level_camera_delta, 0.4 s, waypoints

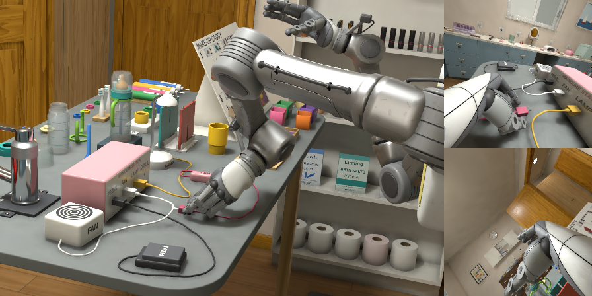R 163 268 1796, -90 -8 -42, -37 -34 86, 104, tips 9 -10 133, 25 112 135, 7 113 135, -11 113 131. L -21 632 1460, -72 68 10, 15 1 99, 17, tips 15 -26 134, 16 -72 135, 7 -47 80, -11 -43 71. Camera 652, 2 32 95, 100 -7 0

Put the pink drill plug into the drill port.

R500500500500500500500 L499504500500500500491t501493501i500508500m500500500r500500500
